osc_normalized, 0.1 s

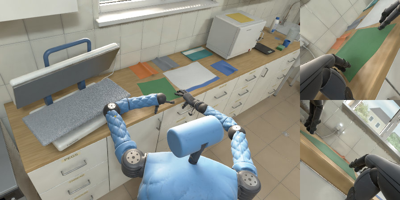R 807 41 870, 48 43 -77, 53 55 64, 96, tips 17 -13 122, 29 106 123, 6 107 125, -18 107 121. L 669 221 900, 11 9 -99, -94 -33 -13, 96, tips 17 13 122, 29 -106 123, 6 -107 125, -18 -107 121. Camera -408 176 1911, 74 5 -67, 16 -98 10

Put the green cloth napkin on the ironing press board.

[-0.002, 0.004, -0.033, 0.000, 0.000, 0.000, -1.00, 0.000, 0.000, 0.000, 0.000, 0.000, 0.000, 0.000, 0.000, 0.000, 0.000, 0.000, 0.000, -0.002, 0.001, -0.036, 0.000, 0.000, 0.000, -1.00, 0.000, 0.000, 0.000, 0.000, 0.000, 0.000, 0.000, 0.000, 0.000, 0.000, 0.000, 0.000]
